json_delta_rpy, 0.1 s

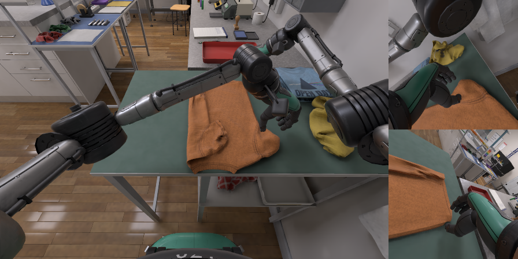R 696 -203 955, 3 5 -100, 57 82 6, 40, tips 15 19 124, 21 74 126, 4 74 125, -13 75 122, -28 77 110. L 411 -226 974, 1 -6 -100, -13 99 -6, 41, tips 15 -19 124, 21 -75 126, 4 -75 125, -13 -76 122, -28 -78 110. Base. Head 0 45. Camera 125 -1 1314, 63 0 -78, 0 -100 0

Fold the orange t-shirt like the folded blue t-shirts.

{"left": {"position": {"x": -1.0, "y": -3.1, "z": -1.5}, "rotation": {"roll": 0.3, "pitch": 0.1, "yaw": -0.3}}}
